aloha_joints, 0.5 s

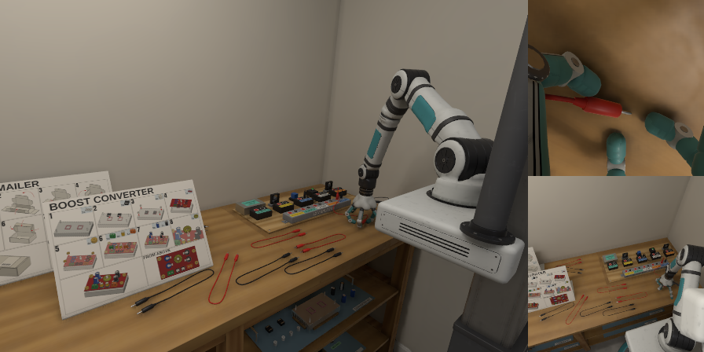R joints 30 51 107 -4 22 -102, 481 -252 1, -1 -3 -100, 24 97 -3, 52, tips 0 -33 134, 112 -36 129, 20 27 133, -20 28 133, -113 -36 129. Torso joints 814. Base. Camera -198 864 570, 76 -59 -28, -60 -80 4
[0.526, 0.890, 1.866, -0.075, 0.376, -1.782, 0.33, 0.000, -0.033, 0.134, 0.112, -0.036, 0.129, 0.020, 0.027, 0.133, -0.020, 0.028, 0.133, -0.113, -0.036, 0.129, 0.814, 0.000, 0.000, 0.000]

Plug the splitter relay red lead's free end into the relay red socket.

[0.525, 0.827, 1.893, -0.073, 0.412, -1.784, 0.33, 0.000, -0.033, 0.133, 0.113, -0.036, 0.129, 0.020, 0.027, 0.134, -0.020, 0.028, 0.134, -0.113, -0.036, 0.129, 0.814, 0.000, 0.000, 0.000]
